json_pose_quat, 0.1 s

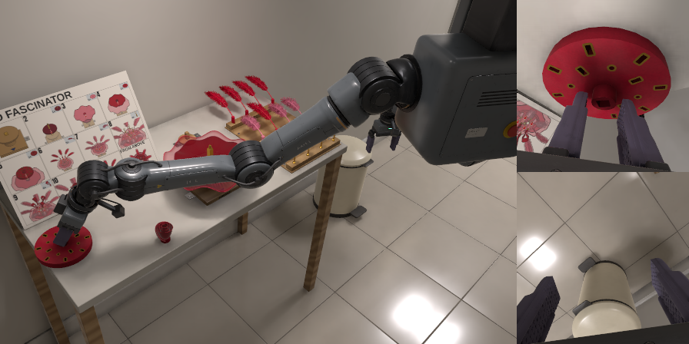R 509 -126 647, 0 0 -100, 0 100 0, 94. L 47 982 847, 11 49 -86, -97 23 0, 33. Base. Camera -804 737 1703, 75 -21 -63, -23 -97 5
{"right": {"position": [0.509, -0.126, 0.647], "rotation": [0.000, 0.000, -1.000, -0.001], "gripper": 0.094}, "left": {"position": [0.047, 0.982, 0.847], "rotation": [0.203, -0.598, 0.758, 0.163], "gripper": 0.033}, "base": [0.000, 0.000, 0.000]}

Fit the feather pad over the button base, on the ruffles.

{"left": {"position": [0.048, 0.987, 0.838], "rotation": [0.202, -0.598, 0.758, 0.164]}}
